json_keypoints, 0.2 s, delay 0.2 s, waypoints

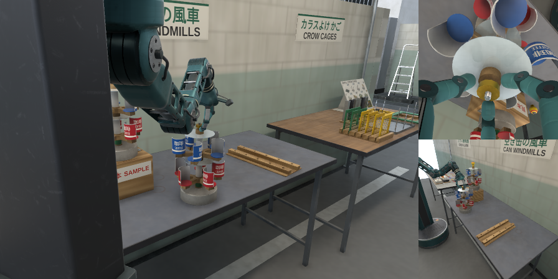R 676 156 314, 6 23 -97, -96 27 0, 37, tips 0 -27 152, 24 14 152, -22 13 152. Base. Camera -356 -364 643, 86 40 -32, 43 -90 2
{"arm": {"points": [668.3, 128.1, 430.4, 703.2, 148.2, 313.9, 648.3, 163.9, 314.1], "thumb": [0.0, -27.2, 152.1], "index": [23.9, 13.8, 152.0], "middle": [-22.3, 12.9, 152.0]}, "base": [0.0, 0.0, 0.000]}

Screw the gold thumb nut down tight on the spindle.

{"arm": {"points": [675.7, 127.2, 430.1, 704.7, 155.2, 313.5, 647.6, 157.1, 313.7], "thumb": [0.0, -27.0, 152.3], "index": [23.7, 13.4, 151.9], "middle": [-23.0, 13.1, 152.9]}, "base": [-0.1, 0.0, 0.000]}
